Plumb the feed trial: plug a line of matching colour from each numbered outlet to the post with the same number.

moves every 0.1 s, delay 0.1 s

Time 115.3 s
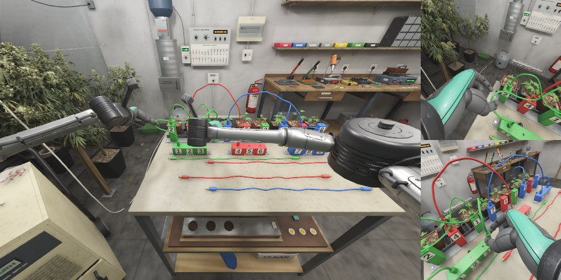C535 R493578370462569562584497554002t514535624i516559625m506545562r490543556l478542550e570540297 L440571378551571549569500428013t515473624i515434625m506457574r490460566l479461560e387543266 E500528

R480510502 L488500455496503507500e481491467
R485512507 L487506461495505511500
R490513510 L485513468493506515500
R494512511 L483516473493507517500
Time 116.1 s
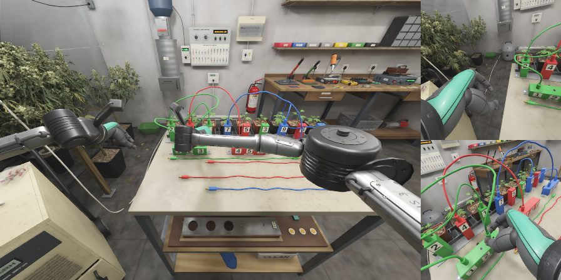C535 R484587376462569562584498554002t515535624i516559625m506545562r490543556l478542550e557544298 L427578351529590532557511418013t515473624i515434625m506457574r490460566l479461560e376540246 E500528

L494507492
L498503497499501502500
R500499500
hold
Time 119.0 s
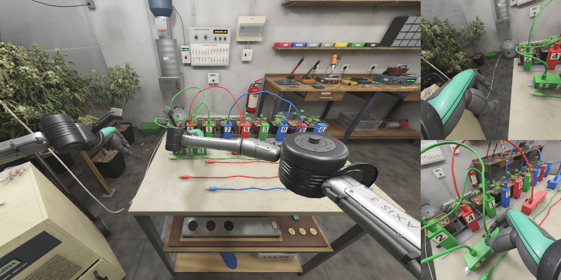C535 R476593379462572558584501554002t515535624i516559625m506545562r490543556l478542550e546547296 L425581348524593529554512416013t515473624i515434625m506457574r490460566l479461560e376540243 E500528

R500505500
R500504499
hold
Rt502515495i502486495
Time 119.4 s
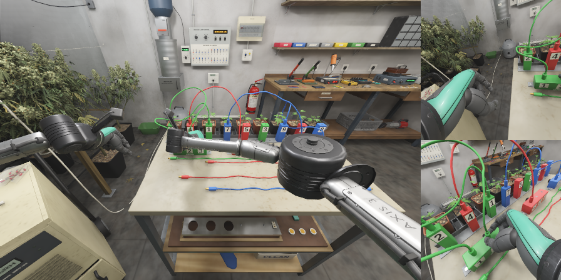C535 R476594379462572558584501554002t515535624i516559625m506545562r490543556l478542550e546548296 L425581348524593529554512416013t515473624i515434625m506457574r490460566l479461560e376540244 E500528

Rt503518494i503483494
Rt503524491i504478491l501500501
R499503500t504532484i506469484
R498505501t504536481i507465480
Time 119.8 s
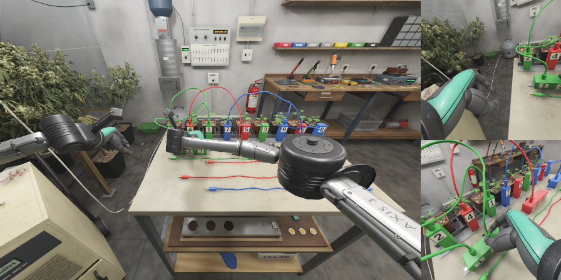C535 R476595379462572558584501554001t516537624i516559625m506545562r490543556l478542551e546548296 L425581348524593529554512416013t515473624i515434625m506457574r490460566l479461560e376540243 E500528

R497508501
R498509500
R498510499
R498511500
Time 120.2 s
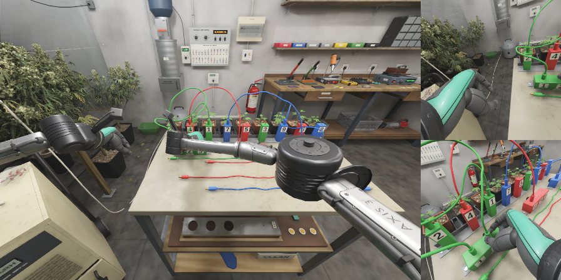C535 R475596379462572559584500554000t516538624i516559625m506545562r490543556l478542551e545549297 L425581348524593529554512416013t515473624i515434625m506457574r490460566l479461560e376540244 E500528

hold
hold
R499509499
R500510498
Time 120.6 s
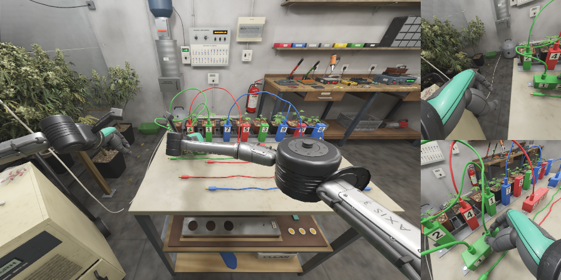C535 R475597379462572559584500554000t516538624i516559625m506545562r490543556l478542551e544550297 L425581348524593529554512416013t515473624i515434625m506457574r490460566l479461560e376540244 E500528

R498510499
R496510501
hold
R498509501
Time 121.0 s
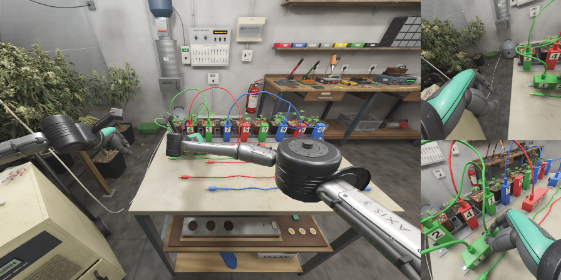C535 R475597379463571559584500554000t517538624i517559625m506545562r490543556l478542551e544550297 L425581348524593529554512416013t515473624i515434625m506457574r490460566l479461560e375540244 E500528

R499504501
R500499501
R500497502
R499497501
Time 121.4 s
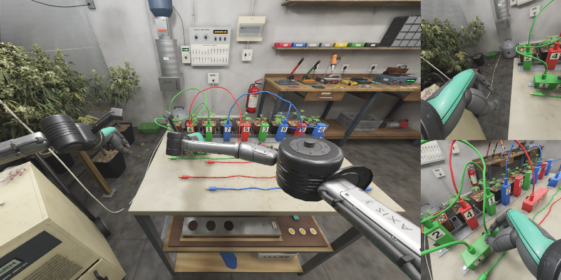C535 R476597379463572558584500554000t516538624i516559625m506545562r490543556l478542551e545549296 L425581348524593529554512416013t515473624i515434625m506457574r490460566l479461560e376540243 E500528

hold
hold
hold
R500498500
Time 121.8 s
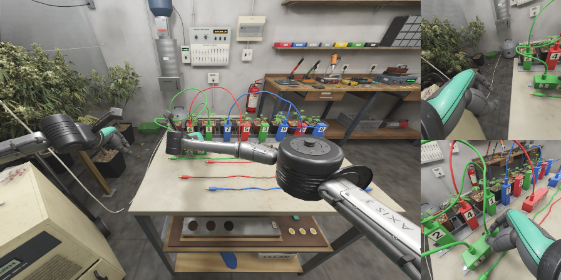C535 R476596379462572558584501554000t515538624i516559625m506545562r490543556l478542551e545549296 L425581348524593529554512416013t515473624i515434625m506457574r490460566l479461560e376540243 E500528

Rt506535481
Rt504528487i505473487
Rt501510497i501490497
R500499500t500499500i500501500
Rt500499500i500501500
Rt500499500i500501500
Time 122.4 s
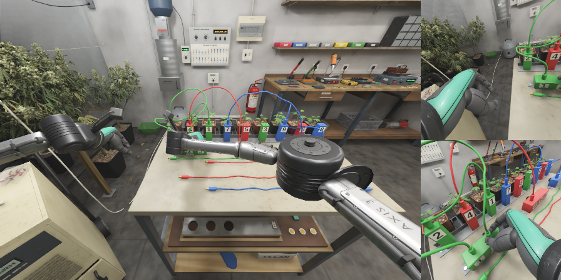C535 R476596379462572558584501554003t514536624i515561625m506545562r490543556l478542551e545549296 L425581348524593529554512416013t515473624i515434625m506457574r490460566l479461560e376540243 E500528

Rt501498500i500501500
R501499499t501493500i500505500m500500502r500499501l500499501
R504493494t501493500i500506500r500500503l500500503
R508486488i499504500m500499507r500499504l501498505 L501499500499500501500
R512479482i499500500m500498508r500496505l500499503 L503500500499501503500
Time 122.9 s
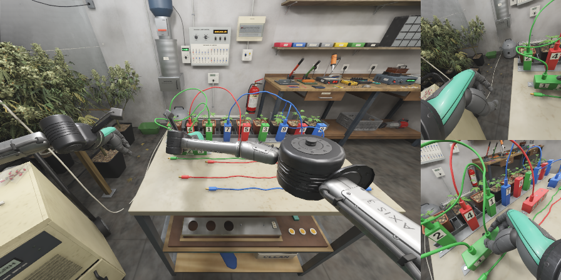C535 R476595378462572558584501554011t515530624i516566625m506545564r490543557l478541552e546548296 L425581348524593529554512416013t515473624i515434625m506457574r490460566l479461560e376540243 E500528

R516476478499499499500i500498500m500499504r500498506l501498505 L505500501498502505500
R518476477496497494500m500500502r500500503 L507501501498502506500
R519477476494494489500m500500502r500501503 L508501502498502507500
R523477475491491484500m500499503r500500502l500500502 L508501502497503507500
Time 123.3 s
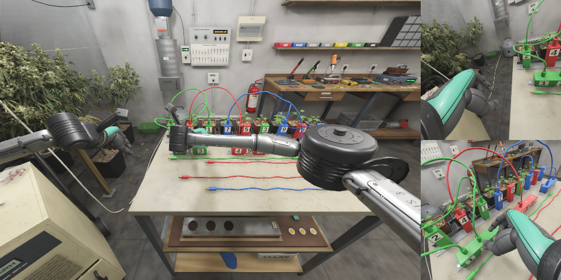C535 R482586370463574556583499555012t515528624i515566626m506544570r490540564l479539558e557543298 L427582348519595526551513415013t515473624i515434625m506457574r490460566l479461560e377540246 E500528

R529478474490490482500m500500502l500500501 L508501503497503508500
R538483477489489480500m500500502 L509501503497503508500
R546490483488488479500 L510502503497503509500
R553498491488488479500 L511502503496504510500
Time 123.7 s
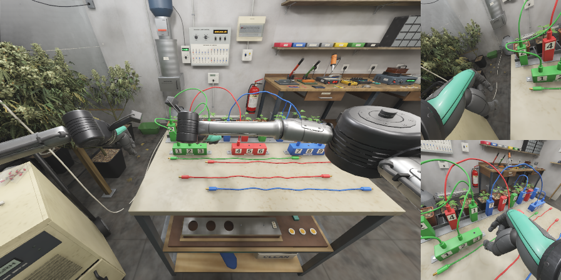C535 R494578360476587543573488567012t515528624i515566626m507543573r490541566l479539560e568534297 L430582349510597521546514413013t515473624i515434625m506457574r490460566l479461560e379541252 E500528

R555504497488489480500 L511503503496504510500
R556507500489490481500 L511503503496504510500e510496518
R555507501489490481500 L511503503497504510500
R555507500489490481500 L512502503497504511500
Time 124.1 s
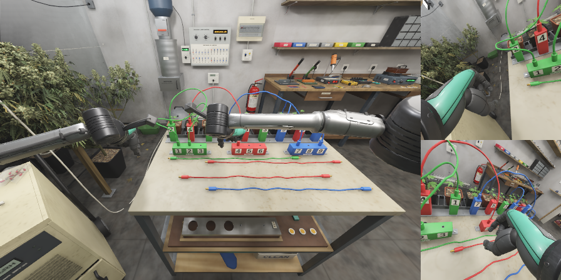C535 R517579357497597526557480580012t515528624i515566626m507543574r490541566l479539560e583529292 L434584350498599515539515409013t515473624i515434625m506457574r490460566l479461560e382540259 E500528

R555508500489489481500 L512503503496504511500
R555508500490489482500 L512502503496504511500
R554508500490490482500 L512502503496504511500
R554508500490490481500 L512503503496504511500
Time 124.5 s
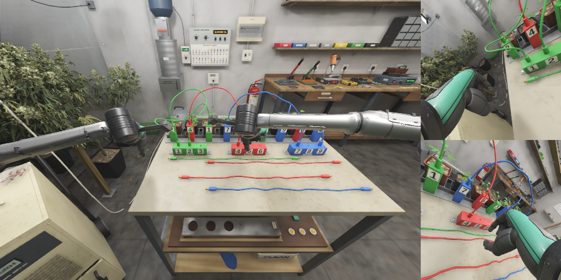C535 R540583357520597513539480590012t515528624i515566626m507543574r490541566l479539560e595527286 L438585351484598511531515406013t515473624i515434625m506457574r490460566l479461560e387540267 E500528

R554508500490490481500 L512503503496504510500
R554509500490489482500 L512503503496504510500
R553509500490489482500 L512503503496504511500
R551508499491490483500 L512503503496504511500
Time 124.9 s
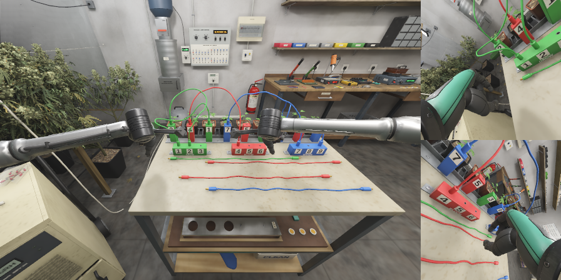C535 R563586357543590505521485597012t515528624i515566626m507543574r490541566l479539560e604526279 L442586353470595506524514404013t515473624i515434625m506457574r490460566l479461560e393539274 E500528

R547508499492491484500 L512503503496504511500e518495516
R541507499493492486500 L511503503496504510500
R535506499494493488500 L511504502496504510500
R529504500495495490500 L511503502496504510500
